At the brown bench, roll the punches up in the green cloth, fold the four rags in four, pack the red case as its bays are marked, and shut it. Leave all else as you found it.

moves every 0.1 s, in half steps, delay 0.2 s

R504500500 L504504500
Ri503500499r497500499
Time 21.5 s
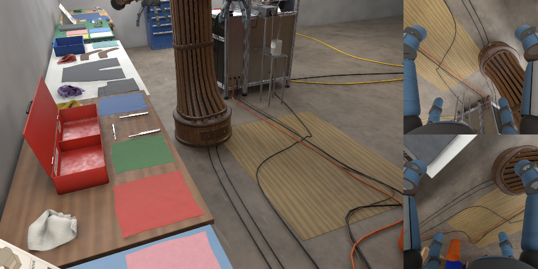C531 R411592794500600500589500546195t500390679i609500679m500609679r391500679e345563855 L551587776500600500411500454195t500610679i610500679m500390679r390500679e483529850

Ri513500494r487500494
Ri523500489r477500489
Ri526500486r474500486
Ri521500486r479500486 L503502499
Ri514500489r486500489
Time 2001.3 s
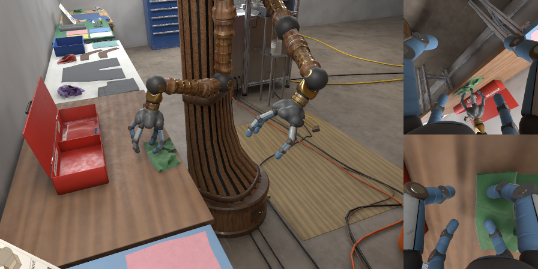C531 R430675529473596490588520457085t500448679i553501679m501552678r448500679e521633607 L557651491443581485528502404159t500589679i590500679m500410679r410500679e593570604

R485506499m498503502
R487508500
Rm497502502
R495508502i501499502
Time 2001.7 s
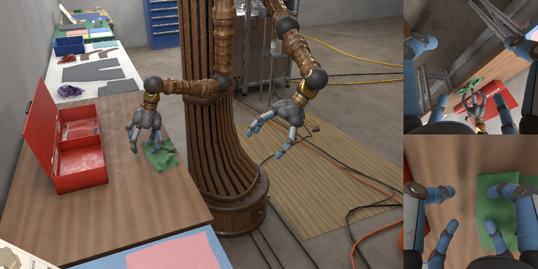C531 R428675528473596489588520457086t500448679i553501679m502553679r448500679e520633605 L557651491443581485528502404159t500589679i590500679m500410679r410500679e593570603

Rm497502502
hold
Ri502499501m497502501
R497500501
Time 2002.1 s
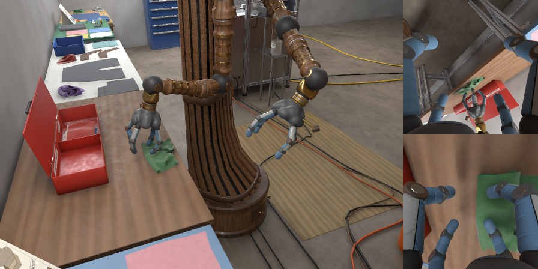C531 R428675528473596490588520457085t500448679i552501679m501553679r448500679e519634605 L557651491443581485528502404159t500589679i590500679m500410679r410500679e593570603

R499486502i503499501
R506480502t500498499i505499500m499504500r497500500
R518484503i503500499m501502499
R526490503t500496500i503500499m502502499r496500500
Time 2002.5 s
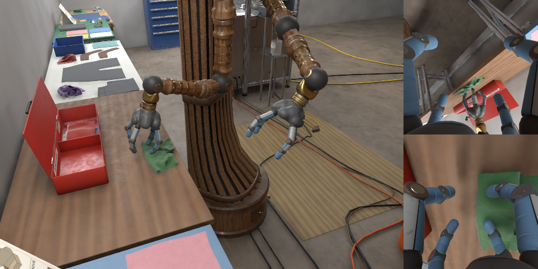C531 R427674528473596490588521457087t500448679i553500680m498554680r448500679e519634605 L556651491443581485528502404159t500589679i590500679m500410679r410500679e593570603

R529494502m502502499r496500500
R521500501
R508510501t500499500
R500516500
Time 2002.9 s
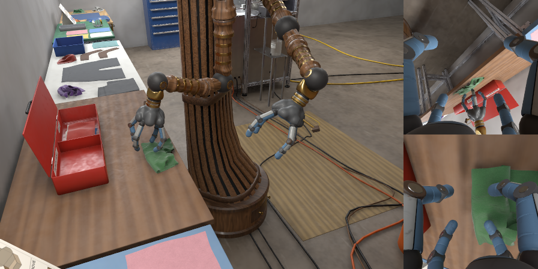C531 R432672528471595490588522457093t500444679i557500679m500556679r444500679e521633608 L557651491443581485528502404159t500589679i590500679m500410679r410500679e593570604

R497518501
R495514502
R491506501i501501500
R488506498
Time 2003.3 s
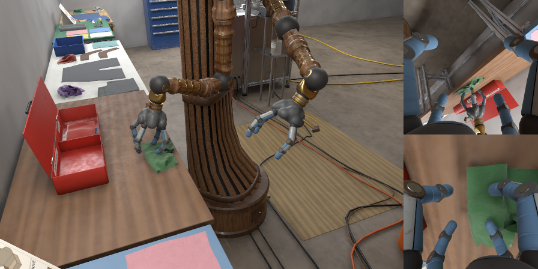C531 R434675527472595490588522457095t500443679i557499679m500557679r443500679e522633609 L556651491443581485528502404159t500589679i590500679m500410679r410500679e593570604

R488506498
R487506500
R485506499i502502501m501500501
R486504497
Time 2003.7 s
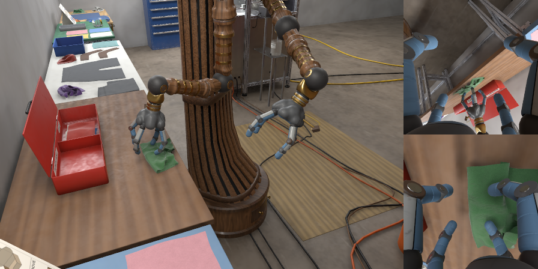C531 R432675527472596490588521457094t500443679i557499678m500557678r442500679e521633607 L557651491443581485528502404159t500589679i590500679m500410679r410500679e593570604

R486504497
R487506500m500501501
R487506500
R487506500
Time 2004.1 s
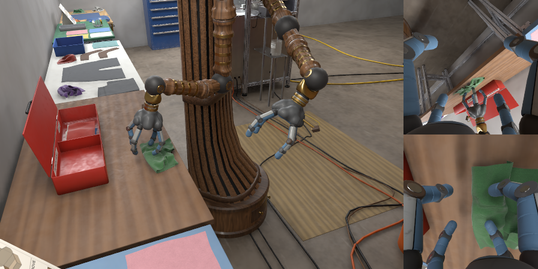C531 R429675526473596490588521457094t500443679i557500678m501557679r442500679e519634605 L557651491443581485528502404159t500589679i590500679m500410679r410500679e593570604

R487504500
R487504500i503502501m501502501
R487504500
R489502500
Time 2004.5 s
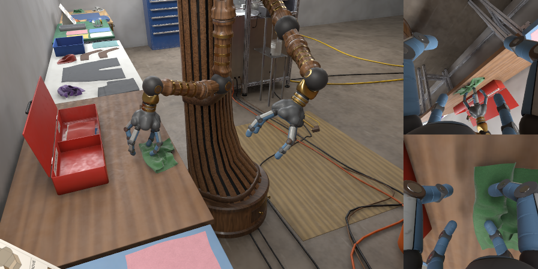C531 R427675525473596490588521457094t500443679i557500679m500556679r442500679e518634603 L556651491443581485528502404159t500589679i590500679m500410679r410500679e593570604

Ri500499500
Rm501503501
hold
Ri499499500
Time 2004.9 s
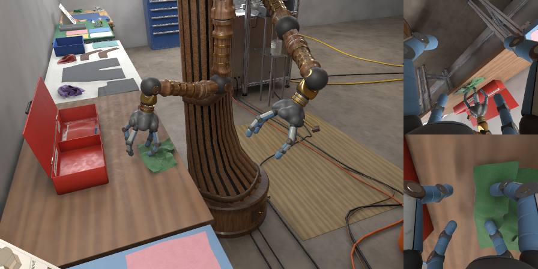C531 R425675524472596489588521457094t500443679i559502679m500556679r442500679e518634602 L557651491443581485528502404159t500589679i590500679m500410679r410500679e593570604

hold
R499498504i498499500m500503501
R499488504
R501480503
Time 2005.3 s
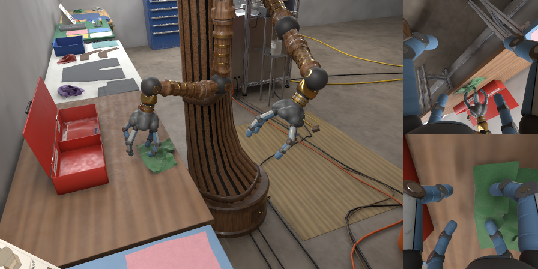C531 R425675524472595489588521457094t500443679i559501679m500557679r442500679e518634602 L557651491443581485528502404159t500589679i590500679m500410679r410500679e593570604

R501474503m500499500
R509476505m500498499
R518482509
R527486512
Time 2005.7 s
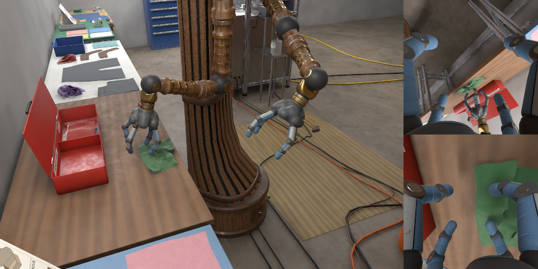C531 R426673525472595490588521457097t500443679i557500679m500559680r442500679e517634602 L556651491443581485528502404159t500589679i590500679m500410679r410500679e593570604

R529488515
R527488514e515500516
R527490514
R522490510
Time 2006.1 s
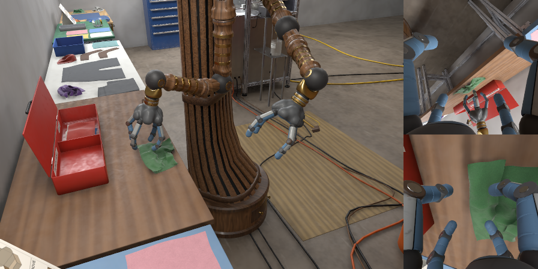C531 R431669526471595490588522457095t500443679i557500679m500557679r442500679e519633606 L557651491443581485528502404159t500589679i590500679m500410679r410500679e593570604

R511494506500500500500
hold
hold
hold
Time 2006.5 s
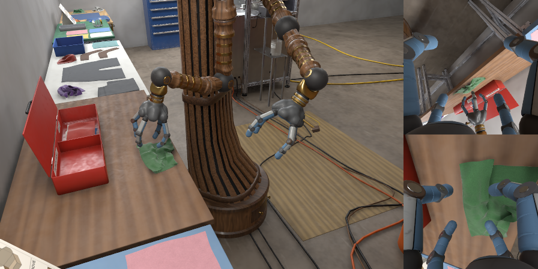C531 R435667528471595489588522457095t500443679i557500679m500557679r442500679e522633609 L557651491443581485528502404159t500589679i590500679m500410679r410500679e593570604

R490506498
R482512496
R481514495
R481512495
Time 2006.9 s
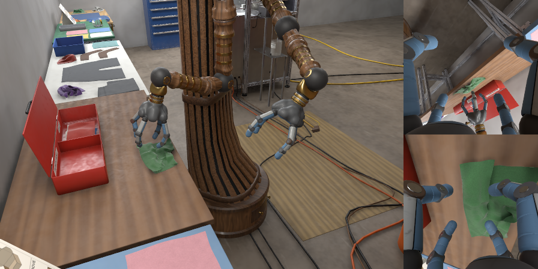C531 R435667528471595490588522457095t500443679i557500679m500557679r442500679e522633608 L556651491443581485528502404159t500589679i590500679m500410679r410500679e593570604

R481512495
R482512497
R489516500
R496516500
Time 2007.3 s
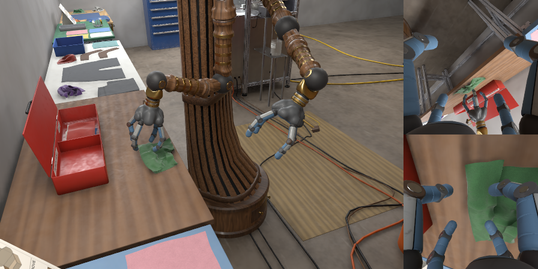C531 R430671526471595490588522457095t500443679i557500679m500557679r442500679e520634605 L556651491443581485528502404159t500589679i590500679m500410679r410500679e593570604

R499516502
R499516504
R495510502
R490506498i501501500
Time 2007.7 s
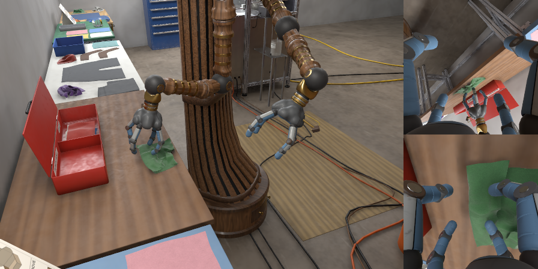C531 R429674526471595490588522457095t500443679i557500679m500557679r442500679e520634605 L556651491443581485528502404159t500589679i590500679m500410679r410500679e593571604

R486506497i502501500
R486506497
R487504500i503502500m502503501
R489502500i502501500
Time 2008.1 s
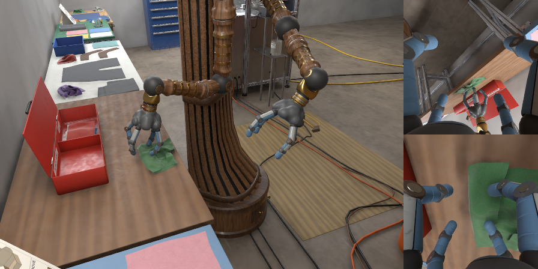C531 R428675525472595490588521457093t500443679i556499679m499555678r442500679e519634603 L557651491443581485528502404159t500589679i590500679m500410679r410500679e593570604

R489500500i501500500m501503501
R488500498i499499500
R488502498
R486502497
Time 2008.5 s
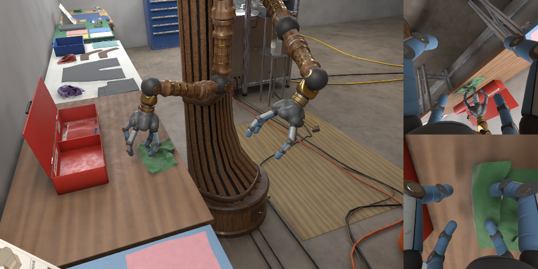C531 R425676525472595489588521457095t500443679i558501679m501557678r442500679e518634602 L557651491443581485528502404159t500589679i590500679m500410679r410500679e593570604

R486502497
R486502497
Rm499501501
hold
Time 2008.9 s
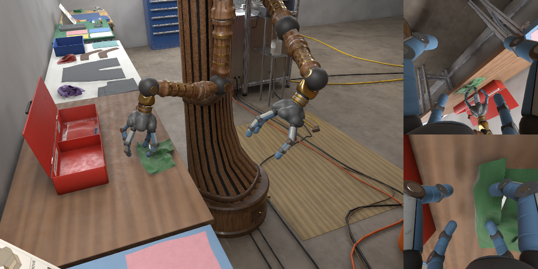C531 R423676524472595489588521457095t500443679i558500679m501558679r442500679e517634600 L556651491443581485528502404159t500589679i590500679m500410679r410500679e593570604

hold
hold
R499492504i499500501
R499480504
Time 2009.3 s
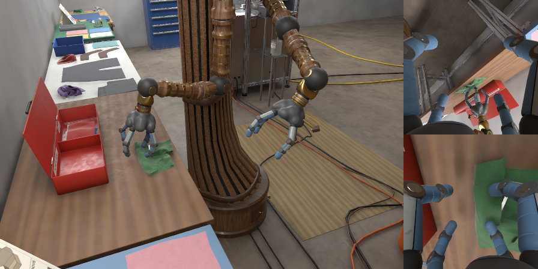C531 R422675523472595489588521457095t500443679i557500679m500558679r442500679e516634599 L557651491443581485528502404159t500589679i590500679m500410679r410500679e593570604

R501474503
R508472507m500499500
R534480530501500498500i500500499
R561488555502500494500
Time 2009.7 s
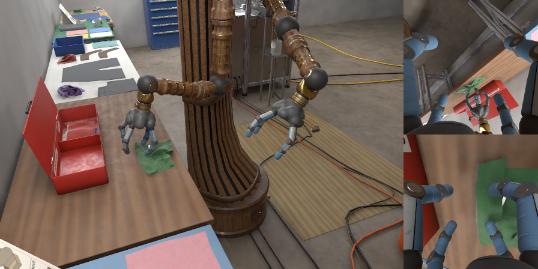C531 R422672524471595490588522457096t500443679i557500680m500559679r442500679e516634599 L556651491443581485528502404159t500589679i590500679m500410679r410500679e593570604

R573492568503500493500
R570492565503500493500i501500500e540492564
R544496542
hold
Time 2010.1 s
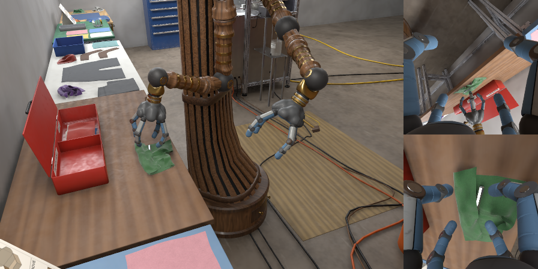C531 R435669535474596491588520457095t500443679i557500679m500558679r442500679e522633610 L557651491443581485528502404159t500589679i590500679m500410679r410500679e593571604

hold
hold
hold
hold
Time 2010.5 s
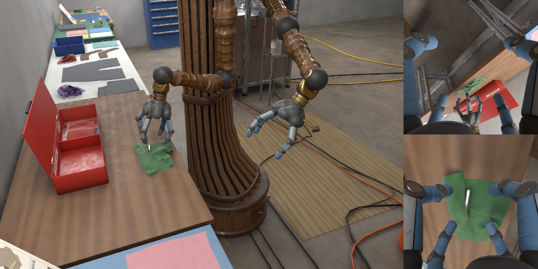C531 R439669537476597491589518457095t500443679i557500679m500558679r442500679e525632615 L556651491443581485528503404159t500589679i590500679m500410679r410500679e593570603

hold
R500498504
hold
hold
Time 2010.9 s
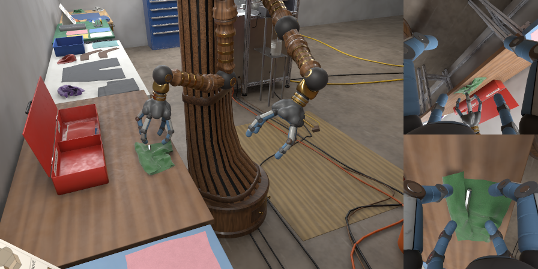C531 R439669538476597492589518457095t500443679i557500679m500558679r442500679e525632615 L557651491443581485528502404159t500589679i590500679m500410679r410500679e593570604

R537490505500500496500t500503500i497500500m500496499r503500500
R573480510502500490500m500495499
R586474511504500489500t500507498i491500498m500490497r510500498
R586478511504500489500t500504500i496500500m500496500r504500500
R583492512504500491500t500504500i496500500m500497500r504500500e519492529
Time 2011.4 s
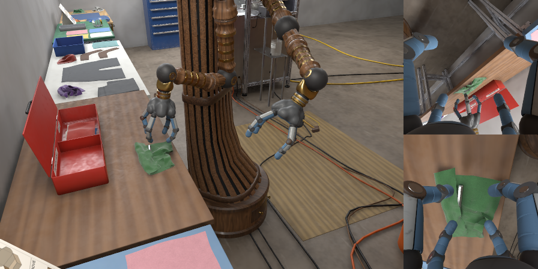C531 R447667538479597492589516458090t500445679i555500679m500555679r444500679e527631618 L556651491443581485528502404159t500589679i590500679m500410679r410500679e593570604

R582508514504498491500t500505501i495500501m500496501r505500501e523490536
R582516514504496491500i496500500m500497500r504500500e523486541
R582516514503496493500t500506500i494500500m500495500r506500500e521484542
R582516516503496493500t500505500m500491500r505500500e519484541
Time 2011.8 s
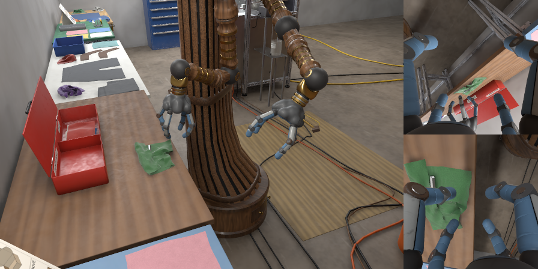C531 R466665541485599495590511458079t500451679i549500678m500549678r450500679e531629626 L556651491443581485528502404159t500589679i590500679m500410679r410500679e593570604

R582516516501496492500t500507500i494500500m500489500r507500500e517484540
R582516514501496492500i490500500m500490500r510500500e516484538
R576520513503496493500t500505500i490500500m500496500r505500500e513486533
R550544510503498493500t500505500i496500500m500496500r505500500e509488521
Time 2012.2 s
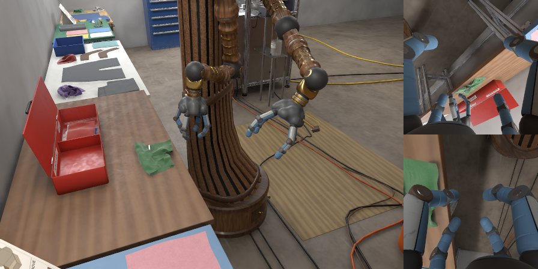C531 R484669543490599496592508461063t500458679i543500678m500541678r457500679e536625636 L556651491443581485528502404159t500589679i590500679m500410679r410500679e593570604

R521568506501498492500t500505500i496500500m500496500r505500500e507494511
R507580505500498494500t500501500i498500500m500499500r502500500e502498505
R505580504501498496500t500504498i492500498m500494498r507500498e501500503
R507580505501500496500t500502500i498500500m500499500r502500500e501500498
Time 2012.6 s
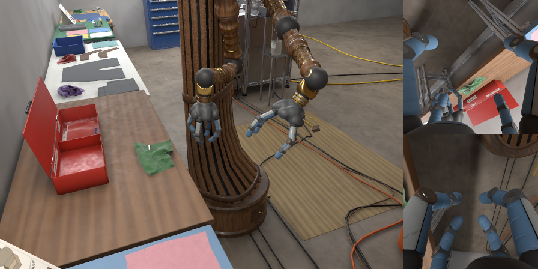C531 R496679545495600498593504463050t500465679i535500679m500534678r464500679e538623642 L557651491443581485528502404159t500589679i590500679m500410679r410500679e593570603

R507580505500500496500t500501500i499500500m500499500r502500500e500500496
R507578505500498496500t500504499i495500498m500494498r506500498e498502493
R507572505501498496500t500503501i499500501m500498501r502500501e497504490
R503544503t500503499i496500498m500496499r505500498
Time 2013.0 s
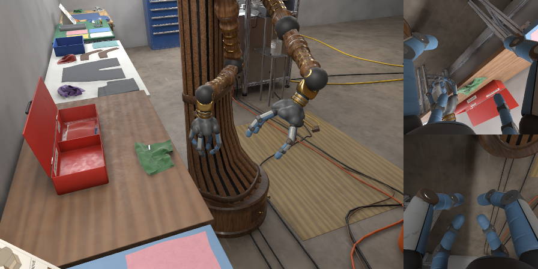C531 R498697546498600500593501464045t500468678i531500678m500532678r468500678e538623642 L556651491443581485528502404159t500589679i590500679m500410679r410500679e593570604

R501514503498500499500t500499501i502500502m500502502r499500501
Rt500500501i501500501m500501501
hold
hold
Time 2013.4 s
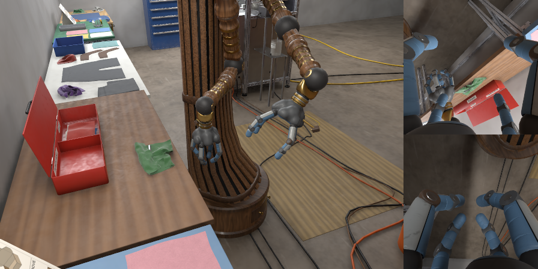C531 R499707546500600500593500464038t500471678i528500677m500528678r472500677e538623641 L556651491443581485528502404159t500589679i590500679m500410679r410500679e593570604

hold
R498498499
R496498499
hold
R499498502
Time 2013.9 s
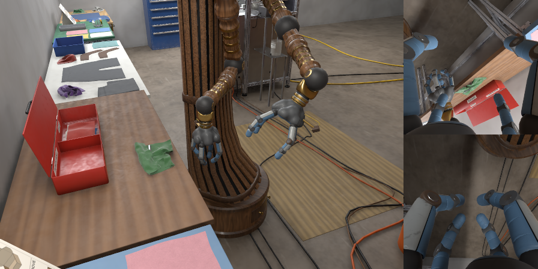C531 R499707546500600500593500464040t500471679i530500679m500530679r471500678e538623641 L556651491443581485528502404159t500589679i590500679m500410679r410500679e593570603

hold
hold
B497503500
B489510499
B479521498
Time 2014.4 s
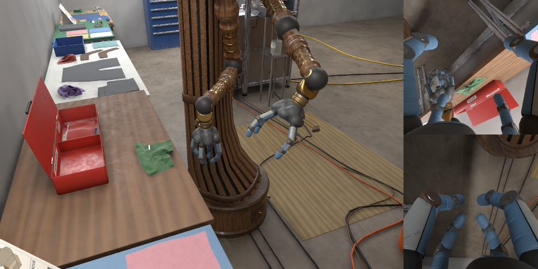C531 R499707545500600500593500464040t500471679i530500679m500530679r471500678e538623641 L556651491443581485528502404159t500589679i590500679m500410679r410500679e593570604

B469530497
B462537497
B459539497
B461538497
